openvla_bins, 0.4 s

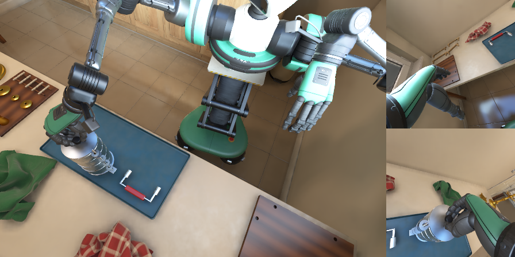R -336 33 542, -10 50 86, -92 28 -28, 13, tips 15 30 124, 21 59 125, 4 57 125, -12 53 122, -28 54 109. L 267 -53 526, -8 49 87, 30 -82 48, 96, tips 15 12 123, 21 -106 124, 4 -106 125, -13 -107 122, -28 -104 102. Base. Camera 710, 7 -49 -87

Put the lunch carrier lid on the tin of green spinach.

128 128 128 128 128 128 245 126 83 133 131 173 130 129 172 132 130 116 88 135 113 97 128 128 128 128 128 128 255 128 128 128 128 128 128 128 128 128 128 128 128 128 128 128 128 128 128
